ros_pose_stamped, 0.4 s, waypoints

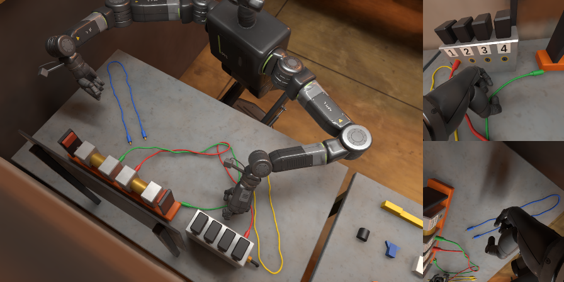R 588 -201 983, -11 87 -47, -2 -48 -88, 15, tips 18 26 106, 17 68 108, 6 43 74, -10 40 66, -21 39 60. L 512 379 865, 27 -33 -90, -77 -64 0, 15, tips 17 -26 106, 17 -68 108, 6 -43 74, -10 -40 66, -21 -39 59. Base. Camera 748 528 1943, -32 -30 -90, -72 69 2
right_pose: {position: {x: 0.5878, y: -0.2008, z: 0.9834}, orientation: {x: -0.858, y: -0.017, z: 0.053, w: 0.510}}
right_gripper: {position: 0.0146}
right_thumb: {thumb_x: 0.0176, thumb_y: 0.0262, thumb_z: 0.1064}
right_index: {index_x: 0.0174, index_y: 0.0682, index_z: 0.1077}
right_middle: {middle_x: 0.0065, middle_y: 0.0434, middle_z: 0.0738}
right_ring: {ring_x: -0.0100, ring_y: 0.0400, ring_z: 0.0659}
right_little: {little_x: -0.0211, little_y: 0.0387, little_z: 0.0600}
left_pose: {position: {x: 0.5116, y: 0.3786, z: 0.8652}, orientation: {x: 0.883, y: -0.417, z: 0.198, w: 0.091}}
left_gripper: {position: 0.0153}
left_thumb: {thumb_x: 0.0171, thumb_y: -0.0256, thumb_z: 0.1063}
left_index: {index_x: 0.0170, index_y: -0.0685, index_z: 0.1082}
left_middle: {middle_x: 0.0060, middle_y: -0.0432, middle_z: 0.0744}
left_ring: {ring_x: -0.0101, ring_y: -0.0403, ring_z: 0.0658}
left_little: {little_x: -0.0211, little_y: -0.0391, little_z: 0.0593}
base: {forward: 0.0000, left: 0.0000, turn_left: 0.000}

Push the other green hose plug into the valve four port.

right_pose: {position: {x: 0.5880, y: -0.2013, z: 0.9832}, orientation: {x: -0.858, y: -0.017, z: 0.053, w: 0.510}}
right_gripper: {position: 0.0147}
right_thumb: {thumb_x: 0.0176, thumb_y: 0.0261, thumb_z: 0.1064}
right_index: {index_x: 0.0174, index_y: 0.0679, index_z: 0.1077}
right_middle: {middle_x: 0.0065, middle_y: 0.0437, middle_z: 0.0736}
right_ring: {ring_x: -0.0100, ring_y: 0.0400, ring_z: 0.0658}
right_little: {little_x: -0.0209, little_y: 0.0386, little_z: 0.0601}
left_pose: {position: {x: 0.5666, y: 0.2732, z: 0.8858}, orientation: {x: 0.929, y: -0.299, z: 0.209, w: 0.065}}
left_gripper: {position: 0.0156}
left_thumb: {thumb_x: 0.0170, thumb_y: -0.0255, thumb_z: 0.1062}
left_index: {index_x: 0.0170, index_y: -0.0683, index_z: 0.1082}
left_middle: {middle_x: 0.0058, middle_y: -0.0433, middle_z: 0.0745}
left_ring: {ring_x: -0.0102, ring_y: -0.0401, ring_z: 0.0658}
left_little: {little_x: -0.0208, little_y: -0.0391, little_z: 0.0593}
base: {forward: -0.0002, left: 0.0000, turn_left: 0.000}
